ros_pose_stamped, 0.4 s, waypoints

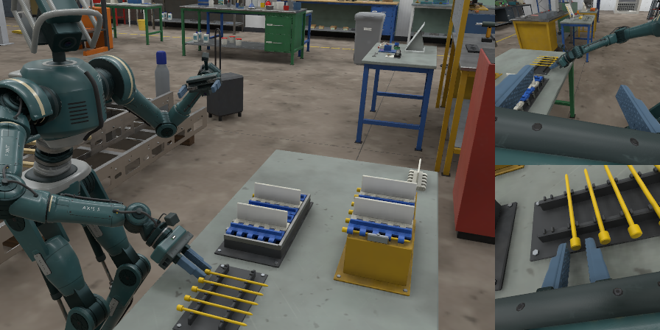R 654 -314 27, 85 0 -53, 0 -100 0, 22. L 374 248 319, 18 -98 -11, -96 -16 -22, 110. Base. Camera 1089 -1215 709, -31 87 -37, 94 35 2
right_pose: {position: {x: 0.6543, y: -0.3137, z: 0.0266}, orientation: {x: -0.875, y: -0.001, z: -0.483, w: 0.002}}
right_gripper: {position: 0.0222}
left_pose: {position: {x: 0.3736, y: 0.2479, z: 0.3193}, orientation: {x: 0.517, y: -0.538, z: 0.558, w: 0.364}}
left_gripper: {position: 0.1100}
base: {forward: 0.0000, left: 0.0000, turn_left: 0.000}

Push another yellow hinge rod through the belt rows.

right_pose: {position: {x: 0.6544, y: -0.3138, z: 0.0271}, orientation: {x: -0.875, y: 0.004, z: -0.484, w: 0.002}}
right_gripper: {position: 0.0000}
base: {forward: -0.0004, left: 0.0008, turn_left: 0.000}
